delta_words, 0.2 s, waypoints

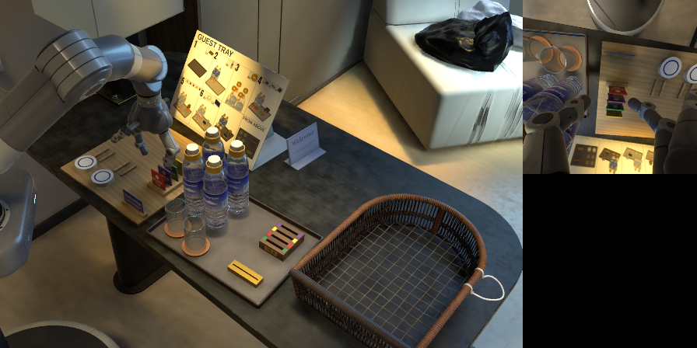R -268 1007 1221, -2 100 0, -80 -2 59, 64, tips 0 -45 176, 30 124 157, 0 43 178, -30 124 157. Base. Camera 1934, 1 66 75, 100 -2 0

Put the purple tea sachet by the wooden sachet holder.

R right 5 down 16 away 40 tipaway 1 cw 3 open 1t500499500i500500500m500500500r500500500 B499500501
